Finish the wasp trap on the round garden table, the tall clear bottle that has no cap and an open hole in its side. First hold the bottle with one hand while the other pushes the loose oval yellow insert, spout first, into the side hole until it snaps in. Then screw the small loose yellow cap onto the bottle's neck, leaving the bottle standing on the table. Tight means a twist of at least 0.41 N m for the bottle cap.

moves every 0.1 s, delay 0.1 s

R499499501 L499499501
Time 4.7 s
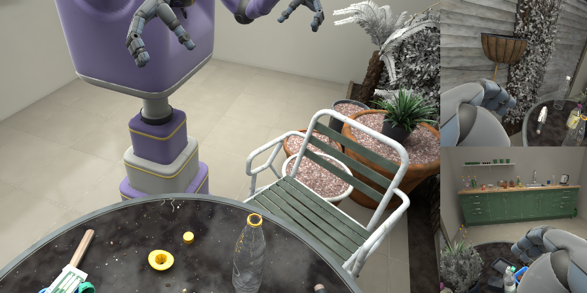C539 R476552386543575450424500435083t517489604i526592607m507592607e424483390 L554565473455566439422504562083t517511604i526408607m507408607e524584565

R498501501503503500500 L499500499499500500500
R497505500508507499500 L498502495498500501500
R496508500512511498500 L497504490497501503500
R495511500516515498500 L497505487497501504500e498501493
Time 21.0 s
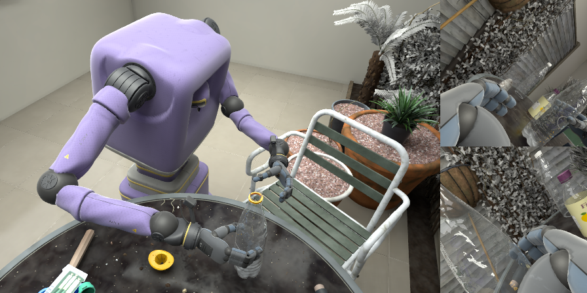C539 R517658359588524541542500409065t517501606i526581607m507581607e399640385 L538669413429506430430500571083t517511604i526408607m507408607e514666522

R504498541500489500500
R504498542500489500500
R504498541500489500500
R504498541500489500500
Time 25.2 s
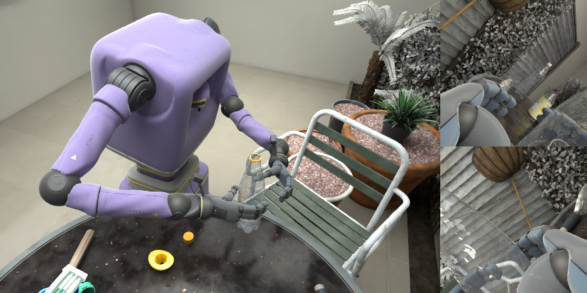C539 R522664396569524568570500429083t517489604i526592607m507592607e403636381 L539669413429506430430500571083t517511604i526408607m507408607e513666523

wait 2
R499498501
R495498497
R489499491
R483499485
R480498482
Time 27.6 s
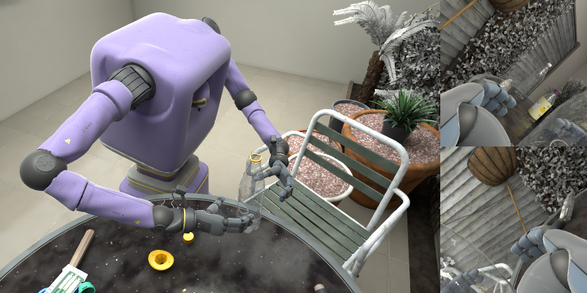C539 R511665385569524568570500429083t517489604i526592607m507592607e402617376 L538669413429506430430500571083t517511604i526408607m507408607e527662529

Le511491501
Le510491501
Le509492500
Rt500505502i500495500m500495500 L499498501e507492499
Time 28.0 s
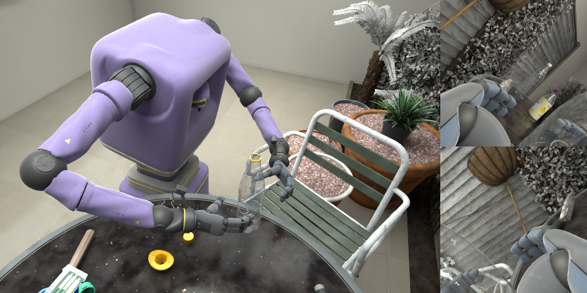C539 R511665385569524568570500429083t517489604i526592607m507592607e402617376 L539669413429506430430500571083t517511604i526408607m507408607e532658530

R495497498499502503500 L496497498e503495496
R491497495499504506500i500495500m500495500 L492497495500499500500e497498494
R487498493499506509500t500505501i500495500m500495500 L487496491e494499491
R485496489498508512500i500498500m500499500 L482496487500499500500e491499487
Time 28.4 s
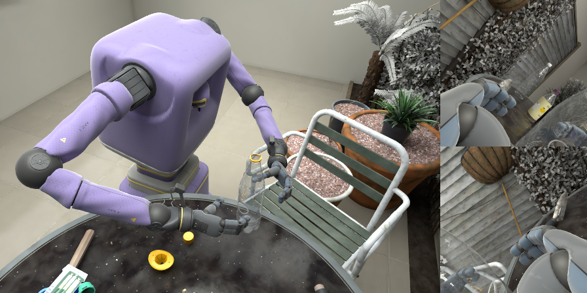C539 R509665383570529565567504426078t517493605i526587607m507587607e399617377 L536669411429506430429500571083t517511604i526408607m507408607e534656530

R482498488497510514500t500508501i500495500m500498500 L481497484e489500485
R481499490497511514500t500501500i500498500 L482497484500499499500e489499484
R481501492497511514500t500506501i500494500m500496500 L483498485e488498484
R482501494497510515500t499500500i500498500m500499500e484517517 L484498486e487497484
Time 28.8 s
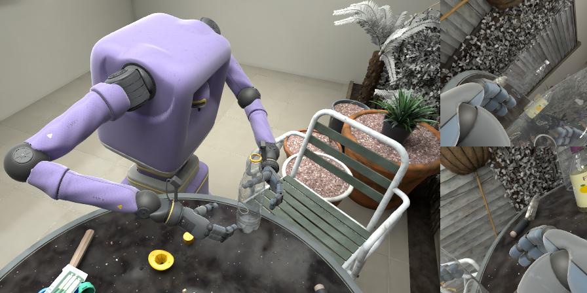C539 R501665378571546553553514416069t517499606i526584607m507584607e388619384 L529668404430506429429500570083t517511604i526408607m507408607e530656524

R482502495497510515500t500498499i500501500e489517515 L486498488
R481504496497510515500i500502500e492511511 L489498490
R481504496498510515500i500501500m500501500e496505506 L492498494
R482504496498510514500e498505504 L496499499
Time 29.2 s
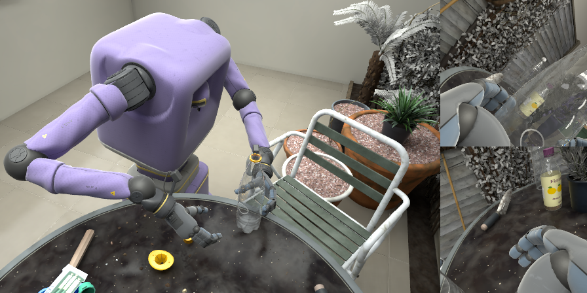C539 R493668375566564540535521409070t517498606i526583607m507583607e382626391 L523668398430506429429500570083t517511604i526408607m507408607e525655518

R482504495497510514500e499508504
R482504496497510515500e502505500
R482504496498510515500e506499495
R482504496498510515500
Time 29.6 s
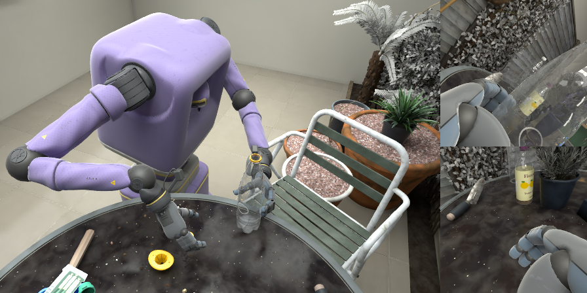C539 R485670372555579528515523404070t517497605i526583607m507583607e381629394 L523668398430506429429500570083t517511604i526408607m507408607e524655517

R482504496497510515500
R482504496497511515500
R482505495498511515500
R483505495498510515500
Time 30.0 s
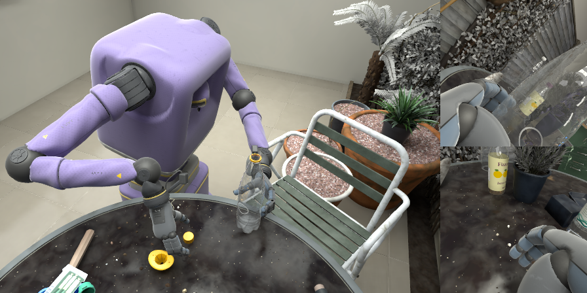C539 R476673370540590517494521402070t517497605i526583607m507583607e383626390 L523668398430506429428500570083t517511604i526408607m507408607e524655517

R483504496497510515500
R482504496497510515500
R482505495498510515500
R483505495498510515500
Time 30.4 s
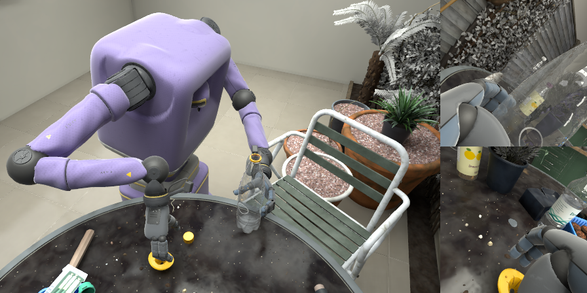C539 R468676367520598508475513404070t517497605i526583607m507583607e388622385 L523668398430506429428500570083t517511604i526408607m507408607e524655517

R485504496498510513500
R487503497498508511500
R490501498498505508500
hold
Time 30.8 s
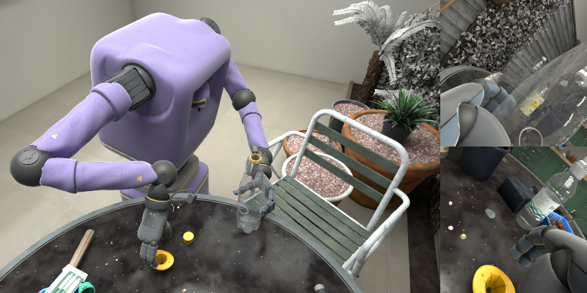C539 R461678365503600504461505408070t517497605i526583607m507583607e395618380 L523668398430506429428500570083t517511604i526408607m507408607e524655517

hold
hold
R501507501 Lt500496501i500505500m500505500
R501515502501499500500
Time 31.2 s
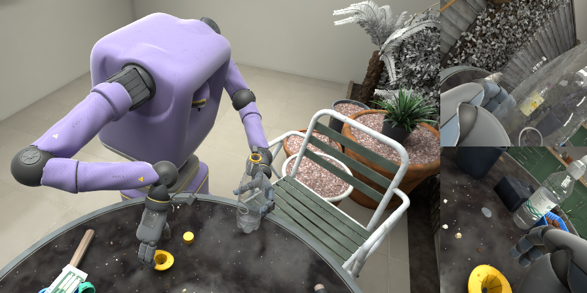C539 R461679364501600503460504408070t517497605i526583607m507583607e396617379 L523668398430506429428500570083t517511604i526408607m507408607e524655517

R501517502 Li500505500m500505500
R500517502500499499500 Lt500493501i500505500m500505500
R500514501 Li500505500m500505500
R499510501 Lt500494500i500505500m500505500
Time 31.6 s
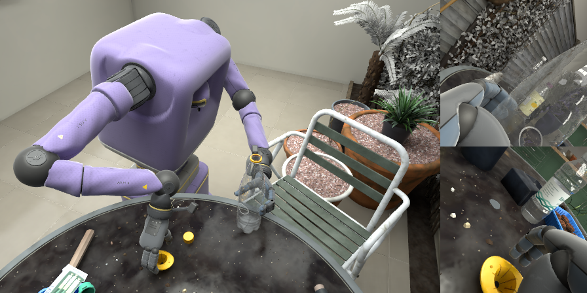C539 R461687365501600504461504408070t517497605i526583607m507583607e399615377 L523668398430506429428500570074t517504606i526415607m507415607e524655517

R499504501 Lt500498500i500505500m500505500
Lt500501500i500501500m500501500
Lt500490501i500507500m500503500
Lt501477501i500514500m500506500
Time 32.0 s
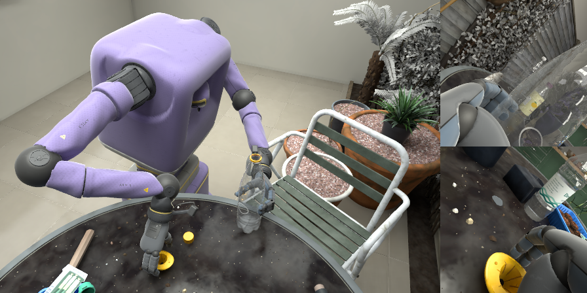C539 R461689365502600504461504408070t517497605i526583607m507583607e400614376 L523668398430506429428500570070t517503606i526418606m507418606e524655517

Rt501507500 Lt501469499i500520499m500510500
Rt502515501 Lt501472499m500510500
Rt501513502 Lt501473498i500522498m500512500
Rt501513501
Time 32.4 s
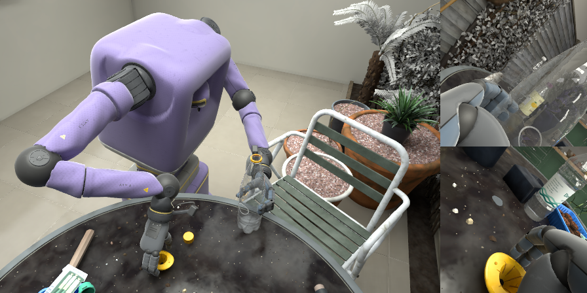C539 R461689365502600504461504408062t518506606i526583607m507583607e400614376 L523668398430506429428500570062t517497606i526419607m507419607e524655517

Rt501513500
Rt501513500
Rt501513499
Rt500513499
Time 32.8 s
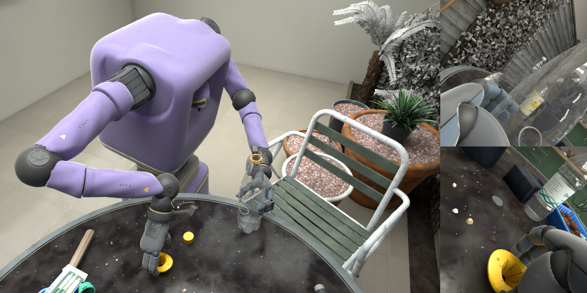C539 R461689365502600504461504408052t519517607i526584606m507584606e400614376 L523668398430506429428500570062t517497606i526420607m507420607e524655517

Rt500513498
Rt499513498
Rt499513498
Rt499513498
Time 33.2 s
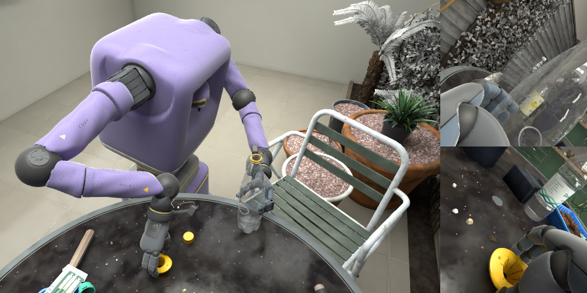C539 R461689365502600504461504408050t518522607i526587606m507587606e400614376 L523668398430506429428500570062t517497606i526420607m507420607e524655517

hold
R499498501
R500492501500498498500
R500485501501496495500
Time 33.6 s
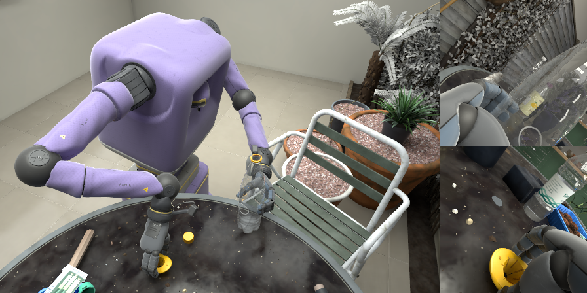C539 R461689365502600504462504408050t516523607i526588606m507588606e400615376 L523668398430506429429500570062t517497606i526420607m507420607e524655517

R500478501501494491500
R502475502501493488500
R505479503502491487500
R509485505502490486500
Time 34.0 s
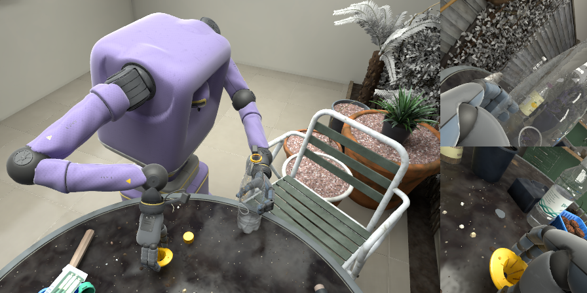C539 R463680365516598507472512405050t516523607i526588606m507588606e388623385 L523668398430506429429500570062t517497606i526420607m507420607e524655517

R512489506502489485500
R513492507502489484500
R513494507503490484500
R514494507503490485500
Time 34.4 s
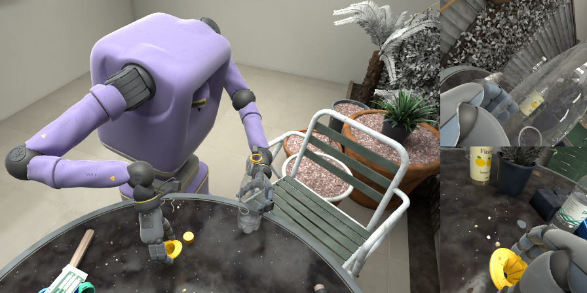C539 R469676368536592515492520402050t516523607i526588606m507588606e379629395 L523668398430506429429500570062t517497606i526420607m507420607e524655517

R514494507502489485500
R514495507502489484500e495504510
R514495507503490484500
R514495507503490485500
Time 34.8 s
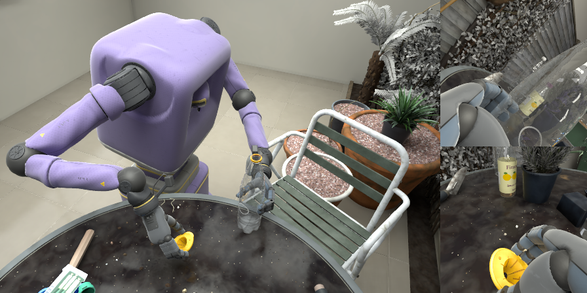C539 R476674371553581526513523404050t516523607i526588606m507588606e376632401 L523668398430506429429500570062t517497606i526420607m507420607e524655517

R515495507503490485500
R515496507503489485500
R515495506502489484500
R515495506502490484500e505502495
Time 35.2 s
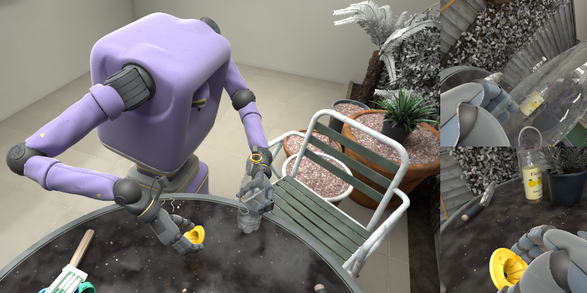C539 R483673374564566539534522408050t516523607i526588606m507588606e375632402 L523668398430506429428500570062t517497606i526420607m507420607e524655517

R514495507503490485500e507499491
R514496507503490486500e508497488
R513496505502491487500e510510494
R512495504502492487500e512532507
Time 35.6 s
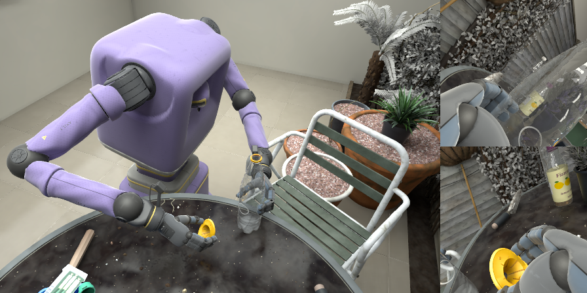C539 R490671376570549552551516416050t516523607i526588606m507588606e377632399 L523668398430506429428500570062t517497606i526420607m507420607e524655517

R513495505502491486500e516547516
R515495507502489485500e523550517
R514495507502490486500
R512496506501492488500
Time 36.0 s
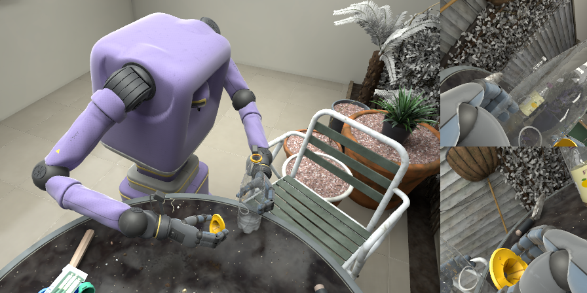C539 R496669378570531564565506425050t516523607i526588606m507588606e384649404 L523668398430506429428500570062t517497606i526420607m507420607e524655517

R507497504500495492500
R503498502500498497500
R500498502
hold
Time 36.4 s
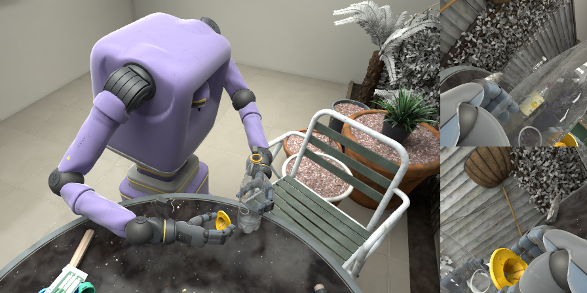C539 R499669380569524568570501429050t516523607i526588606m507588606e391658407 L523668398430506429428500570062t517497606i526420607m507420607e524655517

R499498501500500500500
hold
hold
Re500496495
Re497490490
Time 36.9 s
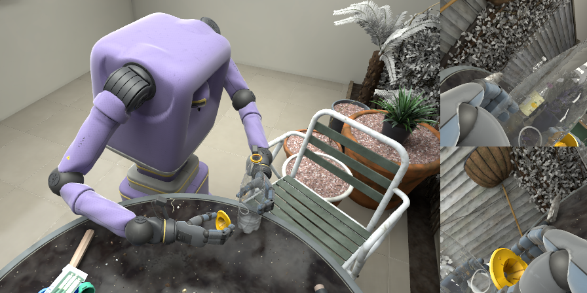C539 R499669380569524568570501429050t516523607i526588606m507588606e390658407 L523668398430506429428500570062t517497606i526420607m507420607e524655517

Re496486487
R500499502e497485487
Re499490491
hold
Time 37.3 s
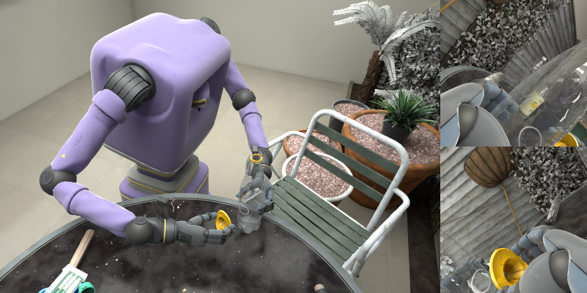C539 R499669380569524568570501429050t516523607i526588606m507588606e388652403 L523668398430506429428500570062t517497606i526420607m507420607e524655517

hold
hold
R504500504503500496500
R509502508507499493500
R514503512509499490500
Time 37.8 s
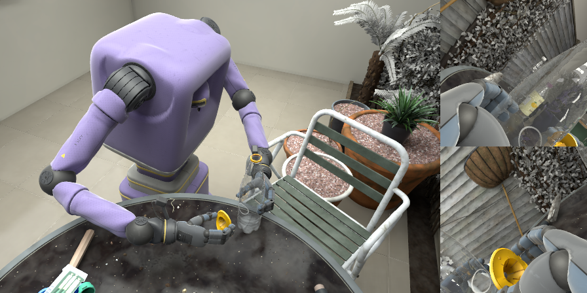C539 R500669380569521569570500429050t516523607i526588606m507588606e389653403 L523668398430506429429500570062t517497606i526420607m507420607e524655517

R517503515510500489500
R517502516508500492500
R515500515504500496500
R511499512
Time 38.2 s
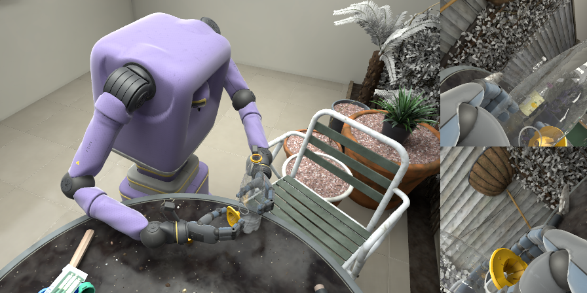C539 R507670386570502571571500430050t516523607i526588606m507588606e397665410 L523668398430506429428500570062t517497606i526420607m507420607e524655517

R507499509
R504498505
hold
hold
